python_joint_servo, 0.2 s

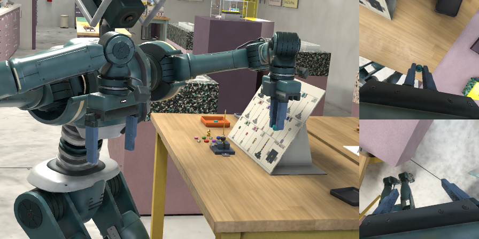R joints 116 78 -89 132 -68 106 -123, 297 -301 1054, -1 -1 -100, 0 -100 1, 110. L joints 104 41 -85 98 -78 102 -64, 460 177 1055, 0 -1 -100, 84 -54 0, 17. Torso joints 362. Base. Camera 974 -1148 1383, -51 83 -23, 84 53 6
right.servo_j([2.021, 1.364, -1.553, 2.297, -1.187, 1.854, -2.154])
right.gripper.move(0.110)
left.servo_j([1.809, 0.718, -1.489, 1.707, -1.353, 1.774, -1.118])
left.gripper.move(0.017)
torso.move(0.362)
base.move(0.000, 0.000, 0.000)

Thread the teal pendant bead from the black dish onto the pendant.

right.servo_j([2.022, 1.366, -1.553, 2.299, -1.187, 1.854, -2.154])
left.servo_j([1.810, 0.718, -1.489, 1.708, -1.353, 1.775, -1.117])
left.gripper.move(0.014)
base.move(-0.007, 0.020, 0.104)
